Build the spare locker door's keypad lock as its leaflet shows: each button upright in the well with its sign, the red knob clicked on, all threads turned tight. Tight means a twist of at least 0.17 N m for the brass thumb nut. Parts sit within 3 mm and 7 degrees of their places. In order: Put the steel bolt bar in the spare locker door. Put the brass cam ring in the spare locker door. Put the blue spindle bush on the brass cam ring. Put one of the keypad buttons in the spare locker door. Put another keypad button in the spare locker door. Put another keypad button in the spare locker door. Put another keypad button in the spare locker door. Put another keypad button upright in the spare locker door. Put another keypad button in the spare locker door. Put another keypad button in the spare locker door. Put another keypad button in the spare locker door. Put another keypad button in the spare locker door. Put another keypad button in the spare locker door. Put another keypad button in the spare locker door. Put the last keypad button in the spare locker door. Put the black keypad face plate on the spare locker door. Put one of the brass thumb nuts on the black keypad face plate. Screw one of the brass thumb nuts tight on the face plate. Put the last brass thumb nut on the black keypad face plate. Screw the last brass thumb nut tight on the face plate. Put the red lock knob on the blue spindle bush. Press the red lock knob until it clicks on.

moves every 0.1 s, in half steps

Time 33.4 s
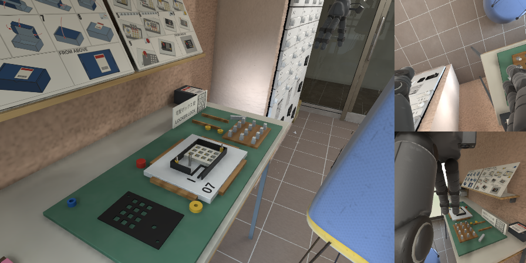C529 R650542550500600500421500438152t500408677i515590678m485590678e735445479

R499498496
B498503505
B493510517
B487520533
B481528548
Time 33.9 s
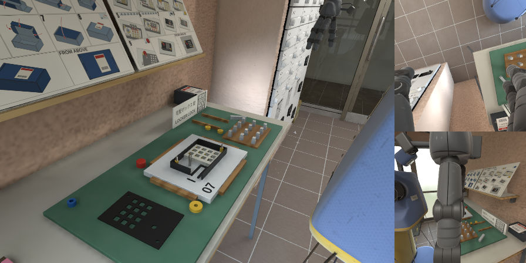C529 R634543544499600500426499433152t500408677i515590678m485590678e727445480

B476534559
B473538566
R504498499 B473540567
B474538564
B477533557
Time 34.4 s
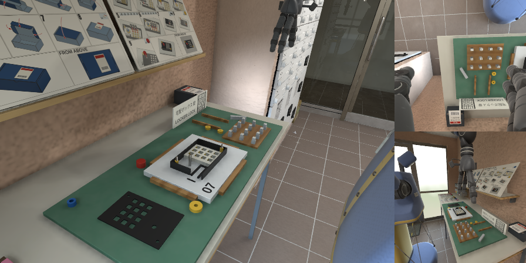C529 R584542515500600500444500417152t500408677i515590678m485590678e691445476

B482526546
B488518531
B494509514
hold
hold
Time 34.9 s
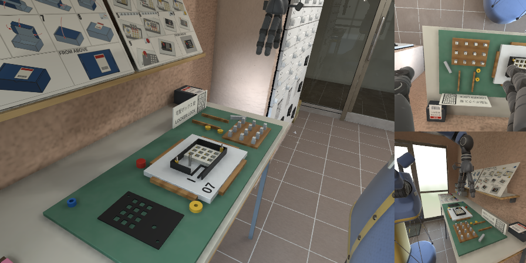C529 R571543504500600500451500413152t500408677i515590678m485590678e677445472

hold
hold
R500494492
R501498496
Re500502510
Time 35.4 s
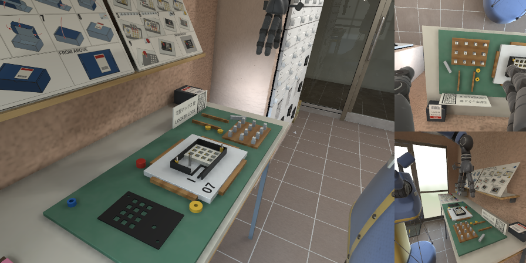C529 R571543504500600500451500413152t500408677i515590678m485590678e677445472

Re501498513
Re501494515
R501498496e502492517
Re502490519
R501498496e503488521
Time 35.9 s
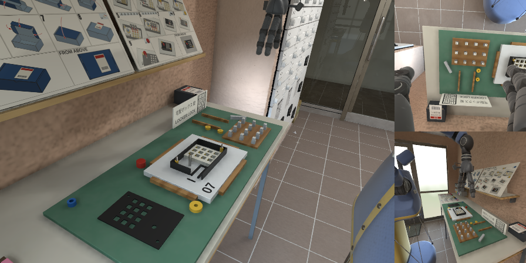C529 R571543504500600500451500413152t500408677i515590678m485590678e677442475

Re503486523
Re503484523
Re501484523
Re501486523
Re501486523
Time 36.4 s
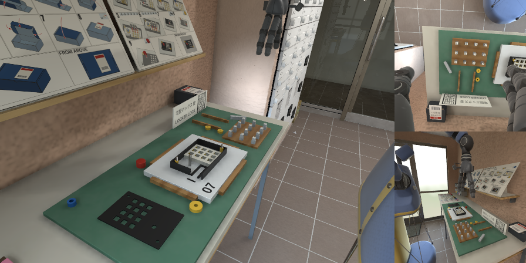C529 R571543504500600500451500413152t500408677i515590678m485590678e677436480

Re501484523
Re501484523
Re501484523
Re499484520
R501496496e500486518
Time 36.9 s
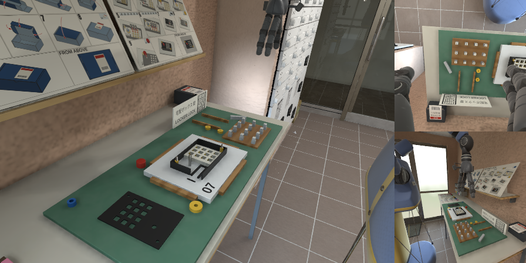C529 R571543504500600500451500413152t500408677i515590678m485590678e676430485

R501494496e500490516
Re501494515
Re501496513
hold
hold
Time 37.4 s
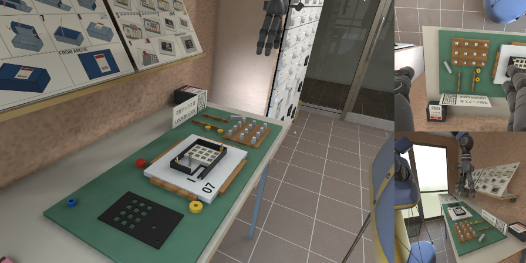C529 R571543504500600500451500413152t500408677i515590678m485590678e676427487

hold
hold
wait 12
R502496499
R504498501
R507500504501502502500
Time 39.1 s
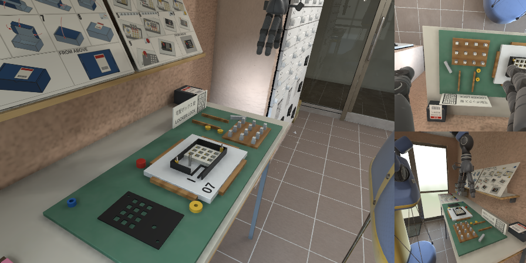C529 R571543505500600500451500413152t500408677i515590678m485590678e676427487

R510502509
R512504511501502502500
R512504511501502504500
R513504513
R517508516503500505500
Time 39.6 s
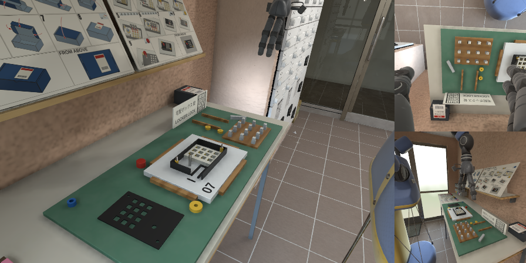C529 R574545508497600501449499414152t500408677i515590678m485590678e682432488

R519510517503502505500
R520512519503502505500
R520514521503502505500
R520520519503502505500e535544517
R520520519503502505500e537550517
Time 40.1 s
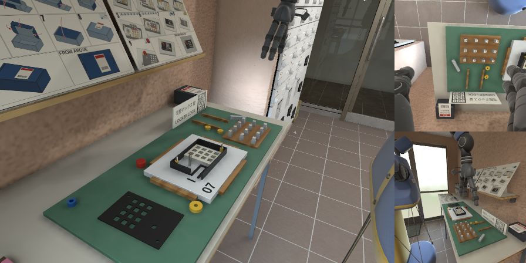C529 R579549515492600503448498415152t500408677i515590678m485590678e691440490

R520524521503502505500e536552515
R518528521502500507500e534554512
R514528518504500507500e534556512
R513532515505500505500e531562516
R511536515503500505500e527566517
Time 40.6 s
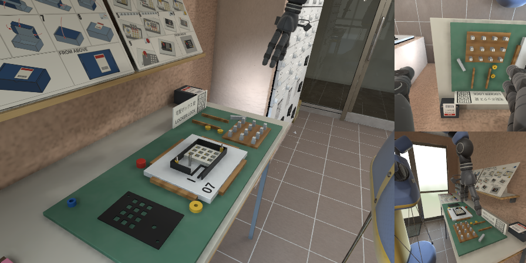C529 R583558521486599505448497415152t500408677i515590678m485590678e700455494

R509538514503500505500e525570516
R505540512503498505500e523570516
R500542508503496505500e521570515
R494544507503496505500e517572516
R491546504503496505500e510574517
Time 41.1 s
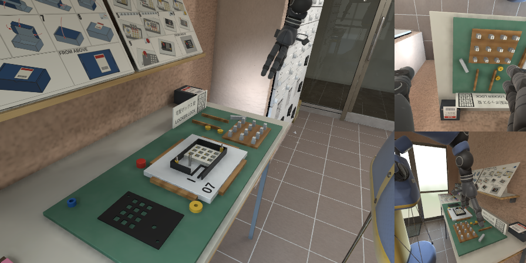C529 R584570525481598506450496413152t500408677i515590678m485590678e705473498

R487544501503496505500e502572517
R482544498505494503500e502570517
R476544496505492503500e496568518
R471544493503492503500e490564518
R467542492503492503500e488564518
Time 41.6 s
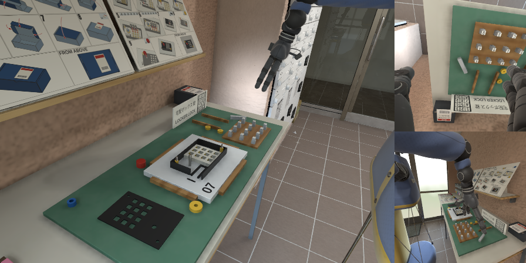C529 R578584525477597507456496410152t500408677i515590678m485590678e704493503

R463540489505492503500e484560517
R460536486505490503500e477556517
R459534484505488503500e473552518
R455532483506488501500
R453530481508488502500
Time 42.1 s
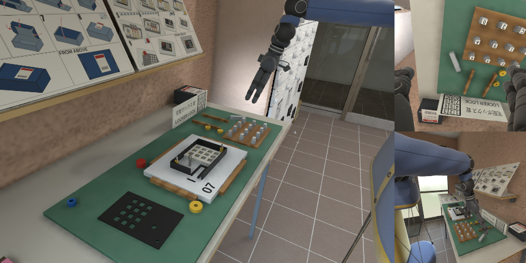C529 R567594522473596509465499406152t500408677i515590678m485590678e696510508

R451528480508488502500
R451522480508488502500e466536514
R449518480508488502500e466526514
R449514480508488502500e462526514
R450514478506488501500e458530513
